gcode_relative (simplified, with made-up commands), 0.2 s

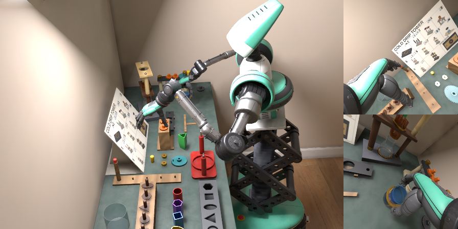R 456 -272 90, -1 0 -100, 97 -24 -1, 73, tips 15 3 125, 24 91 126, 6 91 125, -10 40 66, -22 39 59. L 471 371 308, 0 0 -100, -100 0 0, 96, tips 15 12 123, 21 -106 124, 4 -106 125, -12 -107 122, -28 -104 102. Base. Camera 44 1656 1226, 21 -81 -54, -98 -21 -8

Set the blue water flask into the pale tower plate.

T1 G91 G1 X0.0 Y0.0 Z0.0 A0.0 B0.0 C0.0 S67.1
T1 M100 (thumb) -0.1 4.7 0.0
T1 M100 (index) -0.1 -3.8 0.3
T1 M100 (middle) 0.0 -5.7 0.0
